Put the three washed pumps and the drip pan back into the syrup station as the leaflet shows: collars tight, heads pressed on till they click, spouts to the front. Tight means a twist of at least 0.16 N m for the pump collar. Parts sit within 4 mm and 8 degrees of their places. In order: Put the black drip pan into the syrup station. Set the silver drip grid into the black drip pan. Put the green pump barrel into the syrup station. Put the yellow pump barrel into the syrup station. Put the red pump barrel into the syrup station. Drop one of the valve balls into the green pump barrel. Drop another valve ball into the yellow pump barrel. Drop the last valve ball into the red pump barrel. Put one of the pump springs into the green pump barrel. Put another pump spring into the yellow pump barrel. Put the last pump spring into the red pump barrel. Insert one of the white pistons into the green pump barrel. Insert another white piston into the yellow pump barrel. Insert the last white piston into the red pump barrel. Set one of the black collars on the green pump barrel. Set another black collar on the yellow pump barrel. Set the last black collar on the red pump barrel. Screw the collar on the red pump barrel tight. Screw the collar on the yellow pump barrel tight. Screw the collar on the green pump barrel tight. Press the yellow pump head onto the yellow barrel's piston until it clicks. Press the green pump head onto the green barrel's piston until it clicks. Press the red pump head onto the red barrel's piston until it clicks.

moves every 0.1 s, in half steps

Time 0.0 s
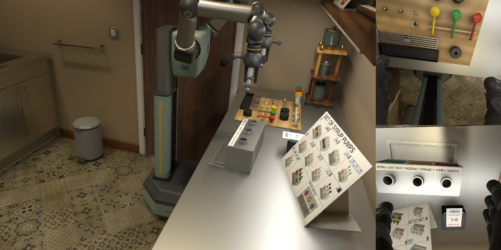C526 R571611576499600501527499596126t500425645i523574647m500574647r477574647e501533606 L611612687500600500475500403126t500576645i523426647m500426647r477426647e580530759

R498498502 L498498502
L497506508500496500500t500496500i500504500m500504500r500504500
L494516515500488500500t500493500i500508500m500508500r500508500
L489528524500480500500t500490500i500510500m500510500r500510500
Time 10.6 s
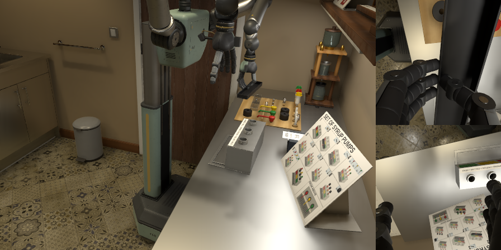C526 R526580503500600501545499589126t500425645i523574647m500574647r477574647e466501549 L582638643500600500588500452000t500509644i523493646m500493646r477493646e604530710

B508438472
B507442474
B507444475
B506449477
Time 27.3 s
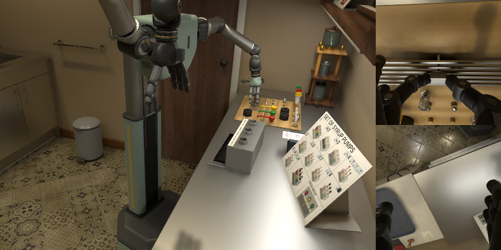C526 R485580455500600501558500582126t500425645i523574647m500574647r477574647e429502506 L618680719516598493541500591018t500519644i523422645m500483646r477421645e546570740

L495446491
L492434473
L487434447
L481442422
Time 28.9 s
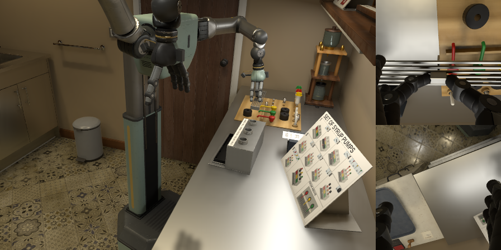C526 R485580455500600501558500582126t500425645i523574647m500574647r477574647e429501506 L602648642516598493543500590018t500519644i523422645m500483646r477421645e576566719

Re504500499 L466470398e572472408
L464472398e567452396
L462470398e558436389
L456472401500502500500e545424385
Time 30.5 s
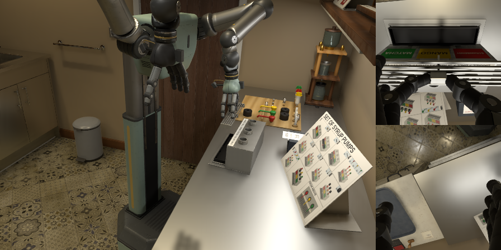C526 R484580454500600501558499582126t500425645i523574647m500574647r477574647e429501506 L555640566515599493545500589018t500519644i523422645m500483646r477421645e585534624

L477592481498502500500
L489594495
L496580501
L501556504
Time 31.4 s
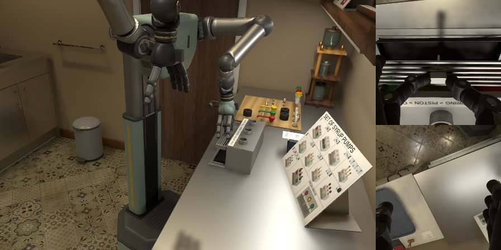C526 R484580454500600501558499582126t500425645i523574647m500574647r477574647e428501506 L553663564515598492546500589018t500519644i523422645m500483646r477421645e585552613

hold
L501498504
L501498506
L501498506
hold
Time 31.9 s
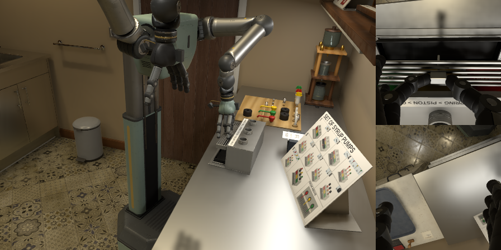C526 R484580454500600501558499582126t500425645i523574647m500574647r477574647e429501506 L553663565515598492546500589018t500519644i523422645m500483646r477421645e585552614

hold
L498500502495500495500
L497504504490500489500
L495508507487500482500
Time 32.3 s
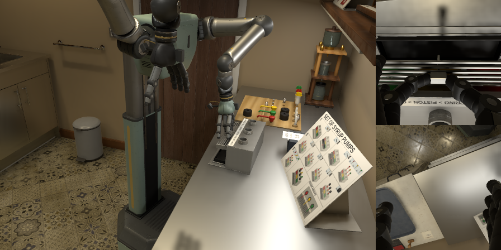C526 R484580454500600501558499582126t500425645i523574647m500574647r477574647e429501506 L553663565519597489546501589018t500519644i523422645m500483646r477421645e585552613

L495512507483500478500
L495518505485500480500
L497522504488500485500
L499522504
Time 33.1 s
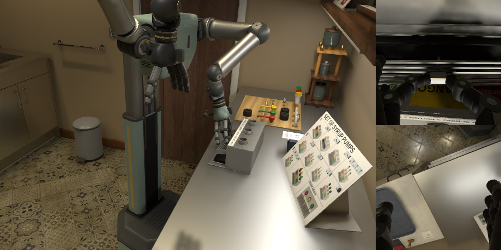C526 R484580455500600501558499582126t500425645i523574647m500574647r477574647e429501506 L553672565533592478546504589018t500519644i523422645m500483646r477421645e580560605

hold
hold
hold
hold
L500502502
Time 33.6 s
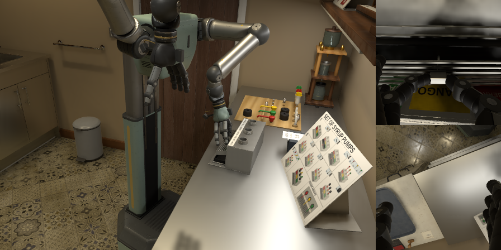C526 R484580454500600501558499582126t500425645i523574647m500574647r477574647e429501506 L552672565533592478546504589018t500519644i523422645m500483646r477421645e580560605

L500508502
L499510504
L499508504
L501506506
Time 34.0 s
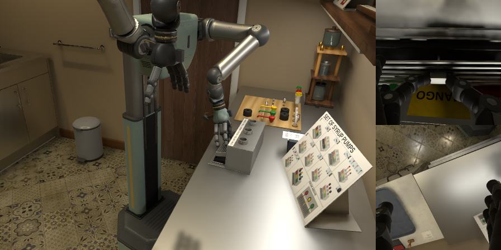C526 R484580454500600501558499582126t500425645i523574647m500574647r477574647e429501506 L553674565533592478546504589018t500519644i523422645m500483646r477421645e580562605

L501502510
L501500510502498498500
L501504504506498497500
L498508500508500497500
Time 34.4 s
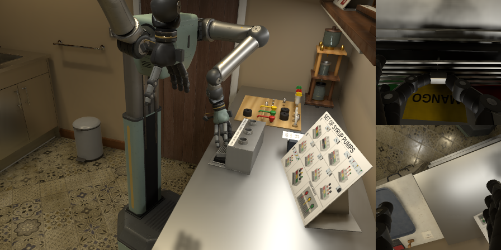C526 R484580455500600501558499582126t500425645i523574647m500574647r477574647e429501506 L553675566534592480546502589018t500519644i523422645m500483646r477421645e579563604

L492504501506500497500
L490500501
L490500501500500502500
L496502503503500508500
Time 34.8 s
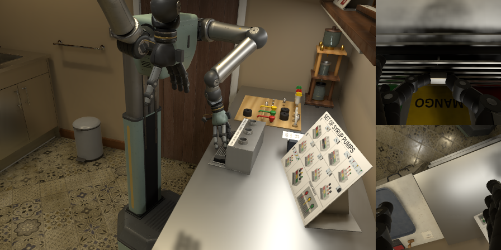C526 R484580454500600501558499582126t500425645i523574647m500574647r477574647e429501506 L551676566535592483546499589018t500519644i523422645m500483646r477421645e578564602

L502506502504500512500
L506508501504500514500
L508506501506500515500
L508504499506500515500
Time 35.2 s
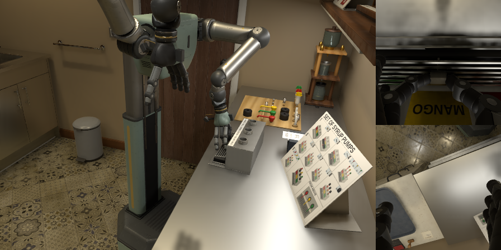C526 R484580455500600501558499582126t500425645i523574647m500574647r477574647e429501506 L553678565526596487546500589018t500519644i523422645m500483646r477421645e582564607

L508506497506500515500
L506506499506500513500
L504506499503500510500
L502508502
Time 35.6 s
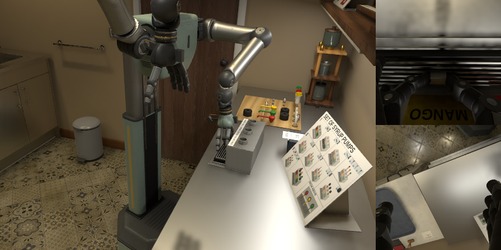C526 R484580454500600501558499582126t500425645i523574647m500574647r477574647e429501506 L554680565516598491546501589018t500519644i523422645m500483646r477421645e585565612

L500506502500500502500
hold
hold
hold
Lt500490496m500514495
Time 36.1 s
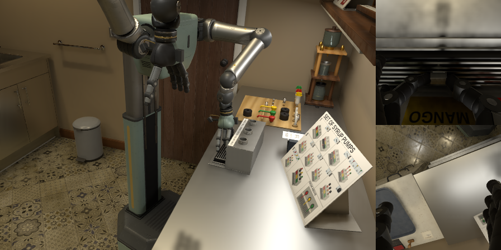C526 R484580454500600501558499582126t500425645i523574647m500574647r477574647e429501506 L554681565515598491546501589019t500519644i523422645m500483646r477421645e585566612

Lt500498499m500503499
L501498504t500501500m500499500
hold
L500496502t500501500
Lt500501500m500499500
L498496502t500504500m500497500
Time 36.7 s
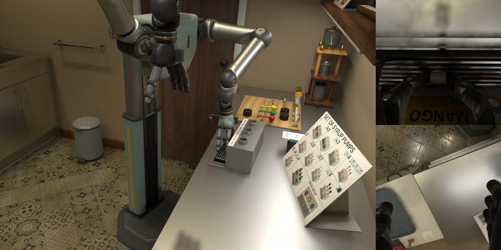C526 R484580454500600501558499582126t500425645i523574647m500574647r477574647e429501506 L554680565515598491546501589023t500521644i523422645m500480646r477421645e586566612

L499496504t500505500m500496500
Lt500504500i500497499m500497500r500497499
Li500487493m500498500r500487493
L500498502t500502500i500485491m500498500r500483490
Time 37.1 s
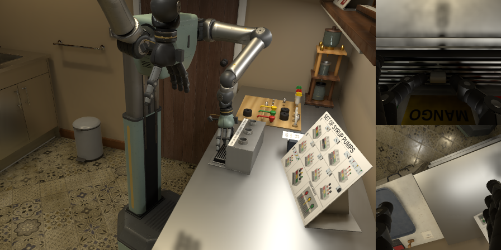C526 R484580454500600501558499582126t500425645i523574647m500574647r477574647e429501506 L554680565515598491546501589030t500525644i523417643m500477646r477417643e586566612

Li500487491r500484489
L500494502i500488491r500488491
L499478504i500490493e500482500
L499456504r500495496e500466502
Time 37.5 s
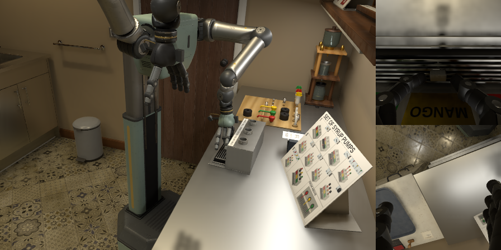C526 R484580454500600501558499582126t500425645i523574647m500574647r477574647e428501506 L554678565515598491546501589033t500526644i523401632m500475646r477400631e586564612

L500432502i500496497e501450508
L501418504t500503500m500497500e502442514
L501416506500504502500t500505500m500495500r500499499
L506426511503510504500
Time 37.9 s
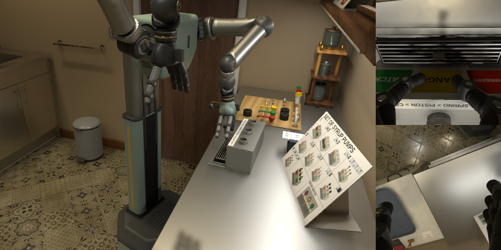C526 R484580454500600501558499582126t500425645i523574647m500574647r477574647e429501506 L554662565515598491547501588037t500528645i523397629m500473646r477398630e587552616

L522438527503516506500
L538450545505522507500
L555464565507528509500e531470595
L565474578507532509500r500498498e529476607
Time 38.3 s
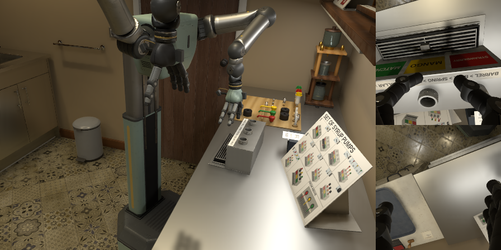C526 R484580454500600501558499582126t500425645i523574647m500574647r477574647e429501506 L562651574508599492560501580043t500531645i523397629m500471646r477399631e592543632

L570484581507534509500e525486610
L570490583509534509500e515494599
L570494583511534507500e510494591
L568496582511534507500e505496580
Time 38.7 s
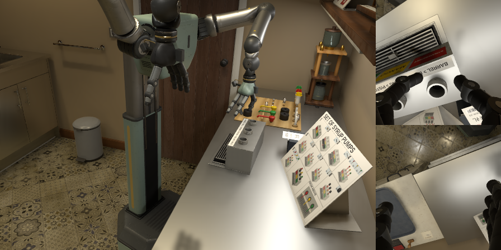C526 R484580455500600501558499582126t500425645i523574647m500574647r477574647e429501506 L577648592500600498578501562043t500531645i523397629m500471646r477399631e596541655

L570496581511534507500e499494569
L567494580511532505500e496494557
L567494580511532505500e495496549
L570494581513534504500e493494541
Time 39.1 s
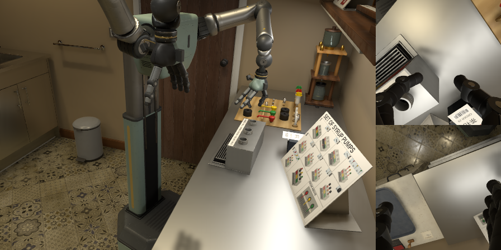C526 R484580455500600501558499582126t500425645i523574647m500574647r477574647e428501506 L592648610496600506591501541043t500531645i523397629m500471646r477399631e595540670

L568494582512534502500e492492533
L568494582512534502500e493494525
L568494582512534502500e493494523
L565496580512534500500e494494517
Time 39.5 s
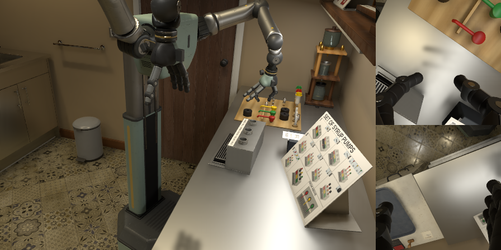C526 R484580455500600501558499582126t500425645i523574647m500574647r477574647e429501506 L607647627496599516599502516043t500531645i523397629m500471646r477399631e593539678

L568496582512534498500e494494517
L567494580512534498500
L566494582514534498500
L565494580514534496500
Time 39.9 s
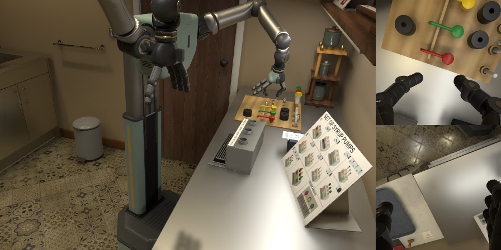C526 R484580455500600501558499582126t500425645i523574647m500574647r477574647e428501506 L622646646501597525600501491043t500531645i523397629m500471646r477399631e592538683

L565494580512534496500
L566494582512534496500
L566494582513534494500
L566496582513534494500
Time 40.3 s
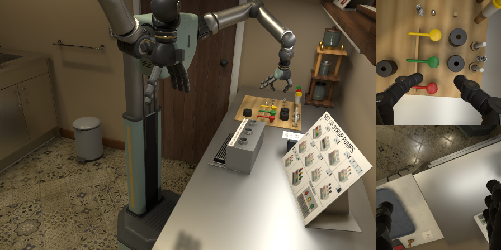C526 R484580455500600501558499582126t500425645i523574647m500574647r477574647e428501506 L637645663511594532594501466043t500531645i523397629m500471646r477399631e590541690

L565496580511534492500
L565494578511534492500e488538548
L565494580511534492500e483546555
L563496580509532491500e479546555
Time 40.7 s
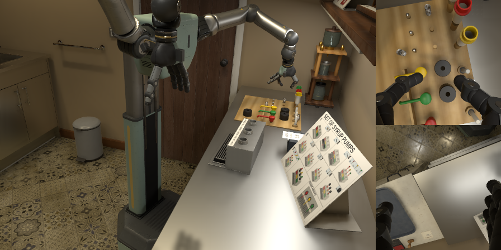C526 R485580455500600501558499582126t500425645i523574647m500574647r477574647e429502506 L652644681524590536582501443043t500531645i523397629m500471646r477399631e587549701

L565494580509532489500e475548556
L566494582509534489500e473550554
L566496582509534489500e470548550
L565496580509534489500e473540542
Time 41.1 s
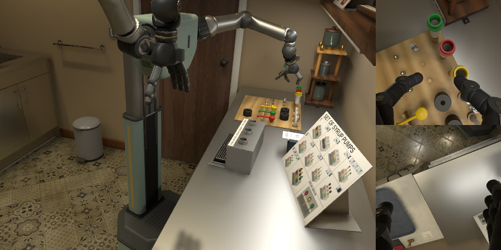C526 R485580455500600501558500582126t500425645i523574647m500574647r477574647e429501506 L667643699538586534566500425043t500531645i523397629m500471646r477399631e581559713

L567502580509534489500e472532534
L567510576506534487500
L558524559504530487500
L548534542503526490500
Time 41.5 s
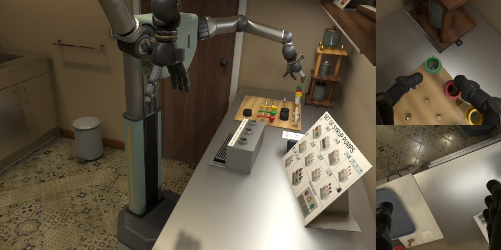C526 R485580455500600501558500582126t500425645i523574647m500574647r477574647e429501506 L681646716551581528547501412043t500531645i523397629m500471646r477399631e576564719

L529536522503520492500
L513530504501512494500
L503516496499506496500
hold
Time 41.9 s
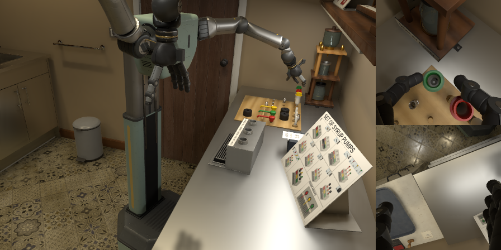C526 R485580455500600501558500582126t500425645i523574647m500574647r477574647e429501506 L686653719557579524538501407043t500531645i523397629m500471646r477399631e577566718

hold
hold
hold
L498498498
L496498497
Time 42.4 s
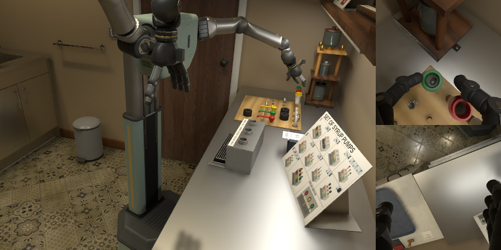C526 R485580455500600501558500582126t500425645i523574647m500574647r477574647e429501506 L686653719557579523537500407043t500531645i523397629m500471646r477399631e577566718

L495498495
hold
hold
hold
L497498504
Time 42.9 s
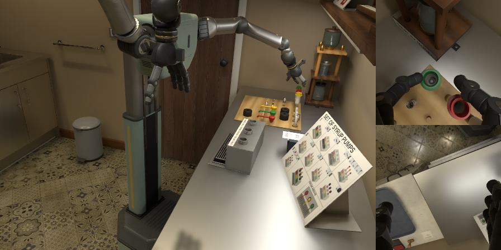C526 R485580455500600501558500582126t500425645i523574647m500574647r477574647e429501506 L685653718557579523537500407043t500531645i523397629m500471646r477399631e577566718

L493500511
L492504515
L494506513
L495510509
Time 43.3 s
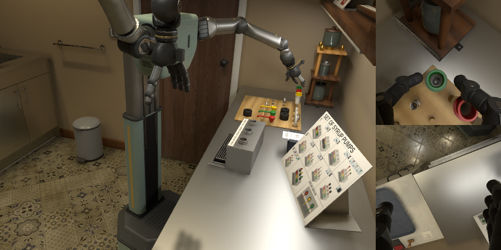C526 R485580455500600501558500582126t500425645i523574647m500574647r477574647e429501506 L685654721557579523537500407043t500531645i523397629m500471646r477399631e576567719

L496514503t500499500m500501500r500498498
L498516498t500495500m500504500
L498516498t500492500m500508500
L496510501t500489500m500510500r500498498
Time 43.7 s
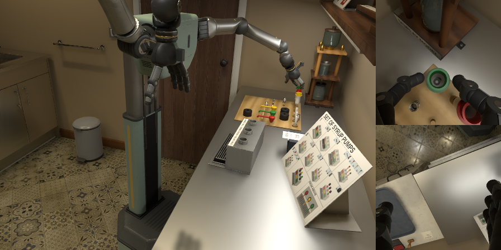C526 R485580455500600501558500582126t500425645i523574647m500574647r477574647e429501506 L685658721557579523537500407036t500528645i523397629m500474646r477399631e577567718

Lt500499500m500501500
Lt500495499i500501501m500507498r500499499
Lt500491497i500505504m500514495r500502502
Lt500487496i500508506m500520493r500505504
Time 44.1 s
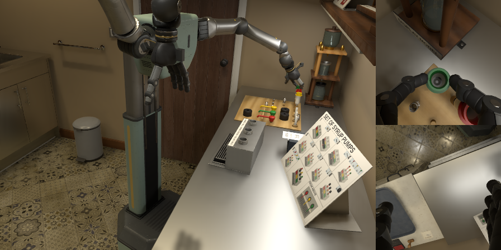C526 R485580455500600501558500582126t500425645i523574647m500574647r477574647e429501506 L685659721557579523537500407026t500523644i523399631m500479645r477401632e577568718

Lm500517494r500507505
Lt500488496i500506505m500517494r500507505
Li500507504r500507505
Li500507504r500507504
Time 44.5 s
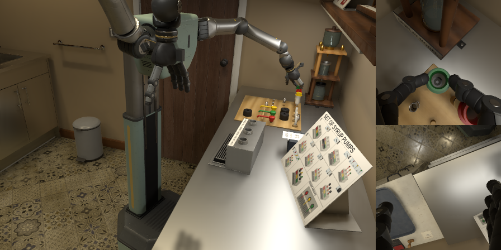C526 R485580455500600501558500582126t500425645i523574647m500574647r477574647e429501506 L685659721557579523537500407025t500522644i523407637m500480645r477409638e577568718

Li500507504r500507504
Li500507504
Li500507504r500505503
Li500507504r500505503
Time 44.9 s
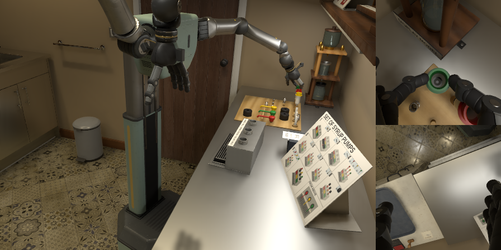C526 R485580455500600501558500582126t500425645i523574647m500574647r477574647e429501506 L685659721557579523537500407025t500522644i523416642m500480645r477416642e577568718

L496496501i500506503
hold
hold
L498496500
hold
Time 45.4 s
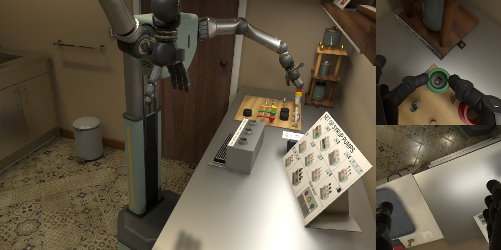C526 R485580455500600501558500582126t500425645i523574647m500574647r477574647e429501506 L685659721557579523537500407025t500522644i523422645m500480645r477420645e577568718

L498484500
L496464501
L496446501
L496436501
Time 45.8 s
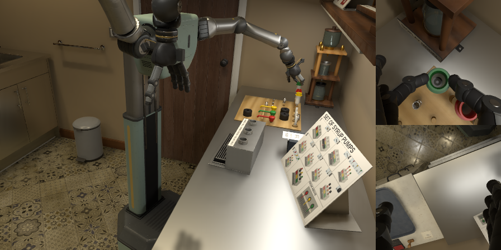C526 R485580455500600501558500582126t500425645i523574647m500574647r477574647e429501506 L685651721557579523537500407025t500522644i523422645m500480645r477420645e575567720

L494436499500504500500
L490440499500508500500
L479438493500512500500
L467428482500518500500
